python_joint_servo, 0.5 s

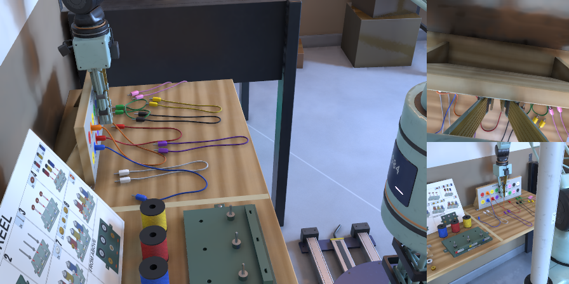R joints 20 53 87 0 41 -21, 855 -301 75, -1 0 -100, 2 -100 0, 11. Torso joints 160. Base. Camera 649 902 766, -6 -83 -56, -100 9 -2
arm.servo_j([0.349, 0.923, 1.521, -0.003, 0.708, -0.369])
arm.gripper.move(0.011)
torso.move(0.160)
base.move(0.000, 0.000, 0.000)

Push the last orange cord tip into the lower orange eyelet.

arm.servo_j([0.350, 0.919, 1.531, 0.006, 0.690, -0.377])
arm.gripper.move(0.026)
